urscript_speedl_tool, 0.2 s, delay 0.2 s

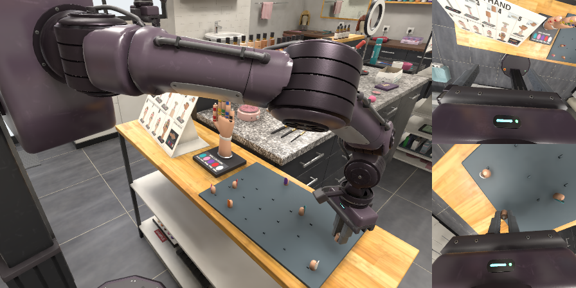R 317 527 445, 0 100 0, -24 0 97, 15. L -243 159 983, 0 100 0, 71 0 -71, 110. Base. Camera 1437, 0 51 86, 100 -1 0

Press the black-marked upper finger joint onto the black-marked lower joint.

speedl(in_tool([0.100, 0.231, -0.122, -0.02, 0.02, 0.56]), a=5) # right
rq_move(255) # right
speedl(in_tool([0.000, -0.002, 0.001, 0.00, 0.00, 0.00]), a=5) # left
rq_move(0) # left
set_base([0.000, 0.000, 0.00])
